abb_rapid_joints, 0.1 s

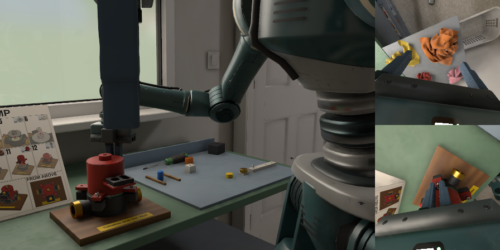R joints 10 39 -2 93 40 -101 -69, 410 -421 109, 0 0 -100, -95 31 0, 10. L joints 102 72 -90 127 100 -97 56, 345 282 365, 0 0 -100, 0 100 0, 110. Torso joints 494. Base. Camera 333 563 393, -12 -98 -17, -99 12 0
T_ROB_R: MoveAbsJ [10.2,39.3,-2.0,92.6,39.7,-100.8,-68.7], vmax, fine, tool0;
T_ROB_R: g_MoveTo 9.9;
T_ROB_L: MoveAbsJ [102.3,72.0,-90.1,127.3,100.2,-96.9,55.9], vmax, fine, tool0;
T_ROB_L: g_MoveTo 110.0;
Set_torso [493.5];
Set_base [0.0,0.0,0.0];

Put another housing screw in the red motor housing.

T_ROB_R: MoveAbsJ [10.0,39.0,-2.3,92.0,39.5,-100.0,-68.9], vmax, fine, tool0;
T_ROB_R: g_MoveTo 7.1;
Set_base [-0.1,-0.2,0.0];
